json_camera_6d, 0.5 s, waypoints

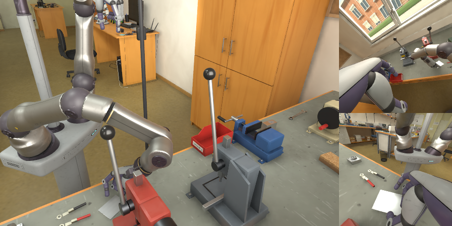R -181 295 806, -26 96 13, -74 -28 60, 35, tips 17 12 127, 26 90 129, 6 37 99, -11 31 88. L -221 -326 901, -1 87 50, -86 -27 44, 42, tips 17 -7 137, 26 -95 138, 6 -36 98, -11 -31 88. Camera 677, 1 -87 -50
{"right": {"position": [-0.181, 0.295, 0.806], "rotation": [-0.616, -0.054, -0.786, -0.745, -0.284, 0.604], "gripper": 0.035, "thumb": [0.017, 0.012, 0.127], "index": [0.026, 0.090, 0.129], "middle": [0.006, 0.037, 0.099], "ring": [-0.011, 0.031, 0.088]}, "left": {"position": [-0.221, -0.326, 0.901], "rotation": [-0.518, 0.421, -0.745, -0.855, -0.265, 0.445], "gripper": 0.042, "thumb": [0.017, -0.007, 0.137], "index": [0.026, -0.095, 0.138], "middle": [0.006, -0.036, 0.098], "ring": [-0.011, -0.031, 0.088]}}

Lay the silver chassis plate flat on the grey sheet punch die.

{"right": {"position": [-0.183, 0.312, 0.813], "rotation": [-0.617, -0.053, -0.785, -0.745, -0.282, 0.604], "gripper": 0.034, "thumb": [0.017, 0.012, 0.127], "index": [0.027, 0.090, 0.129], "middle": [0.005, 0.037, 0.099], "ring": [-0.011, 0.031, 0.088]}, "left": {"position": [-0.221, -0.326, 0.901], "rotation": [-0.518, 0.421, -0.745, -0.855, -0.266, 0.445], "gripper": 0.042, "thumb": [0.017, -0.007, 0.137], "index": [0.027, -0.095, 0.138], "middle": [0.005, -0.035, 0.098], "ring": [-0.011, -0.031, 0.087]}}
